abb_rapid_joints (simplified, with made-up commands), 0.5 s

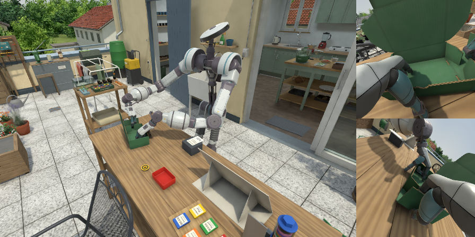R joints 28 47 -19 86 87 -67 -67, 649 -377 47, 15 9 -98, 37 92 14, 9, tips 22 34 151, 29 58 148, 6 70 151. L joints 45 10 -54 84 21 -64 52, 699 -164 17, -7 -29 -95, -99 13 3, 85, tips 22 13 152, 20 -132 151, 9 -55 93. Torso joints 568. Base. Camera 1407 971 934, -62 -62 -49, -70 72 -2
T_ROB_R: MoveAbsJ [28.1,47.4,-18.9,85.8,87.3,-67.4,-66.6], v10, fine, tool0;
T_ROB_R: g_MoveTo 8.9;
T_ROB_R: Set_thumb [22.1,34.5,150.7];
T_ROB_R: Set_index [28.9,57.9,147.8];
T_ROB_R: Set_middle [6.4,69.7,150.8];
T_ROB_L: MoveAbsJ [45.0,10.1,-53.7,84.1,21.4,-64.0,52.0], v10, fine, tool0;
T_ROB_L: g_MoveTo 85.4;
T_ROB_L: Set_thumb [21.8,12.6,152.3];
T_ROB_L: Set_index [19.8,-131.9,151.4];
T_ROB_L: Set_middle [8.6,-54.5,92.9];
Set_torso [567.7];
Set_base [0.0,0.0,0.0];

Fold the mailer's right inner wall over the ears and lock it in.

T_ROB_R: MoveAbsJ [29.3,46.9,-19.9,86.0,86.0,-67.5,-65.3], v20, fine, tool0;
T_ROB_R: g_MoveTo 25.0;
T_ROB_R: Set_thumb [20.2,31.0,153.8];
T_ROB_R: Set_index [29.8,85.9,154.3];
T_ROB_R: Set_middle [5.4,84.7,154.8];
T_ROB_L: MoveAbsJ [45.8,9.4,-53.7,81.9,23.7,-65.6,51.0], v30, fine, tool0;
T_ROB_L: g_MoveTo 70.4;
T_ROB_L: Set_thumb [20.8,12.6,152.2];
T_ROB_L: Set_index [19.6,-128.1,152.3];
T_ROB_L: Set_middle [8.6,-54.5,93.0];
Set_torso [566.5];
Set_base [0.0,0.1,0.0];
